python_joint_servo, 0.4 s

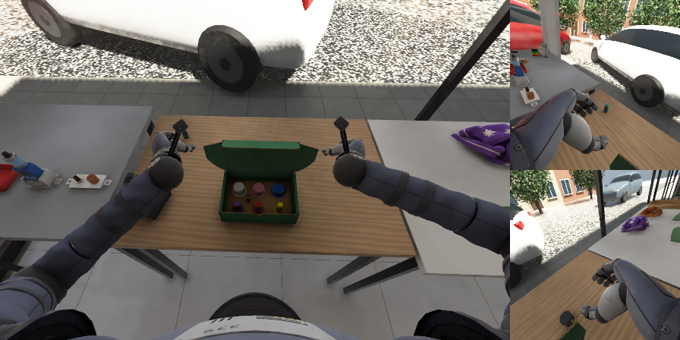R joints 42 50 -67 114 1 -83 148, 578 -248 188, 65 27 -71, 38 -93 0, 52, tips 15 13 125, 21 80 125, 4 81 125, -12 81 122, -27 83 109. L joints 19 35 -38 116 -15 -78 121, 584 221 209, 69 -29 -67, -47 -88 -11, 53, tips 15 -13 124, 21 -81 125, 4 -81 125, -12 -82 121, -28 -83 110. Torso joints 805. Base. Head 0 54. Camera 123 0 706, 58 0 -81, 0 -100 0
right.servo_j([0.730, 0.865, -1.173, 1.992, 0.021, -1.454, 2.575])
right.gripper.move(0.052)
right.move_thumb(0.015, 0.013, 0.125)
right.move_index(0.021, 0.080, 0.125)
right.move_middle(0.004, 0.081, 0.125)
right.move_ring(-0.012, 0.081, 0.122)
right.move_little(-0.027, 0.083, 0.109)
left.servo_j([0.336, 0.610, -0.665, 2.020, -0.269, -1.359, 2.114])
left.gripper.move(0.053)
left.move_thumb(0.015, -0.013, 0.124)
left.move_index(0.021, -0.081, 0.125)
left.move_middle(0.004, -0.081, 0.125)
left.move_ring(-0.012, -0.082, 0.121)
left.move_little(-0.028, -0.083, 0.110)
torso.move(0.805)
base.move(0.000, 0.000, 0.000)
head.move(0.001, 0.950)

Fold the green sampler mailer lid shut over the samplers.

right.move_index(0.021, 0.081, 0.125)
left.servo_j([0.355, 0.592, -0.633, 1.970, -0.184, -1.365, 2.103])
left.move_middle(0.004, -0.080, 0.125)
left.move_ring(-0.013, -0.081, 0.121)
head.move(0.000, 0.948)
